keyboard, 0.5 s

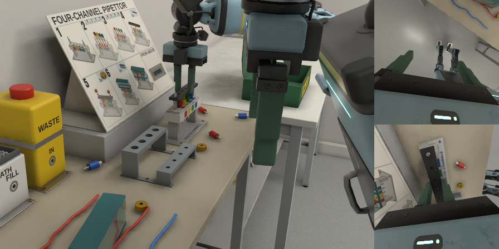R 6 370 1170, 1 100 1, 94 -1 -35, 25. L 85 177 431, 0 100 0, 10 0 99, 110. Base. Camera 502, 1 38 93, 100 -4 0

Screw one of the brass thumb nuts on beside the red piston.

R> a1 r14 s3 z17
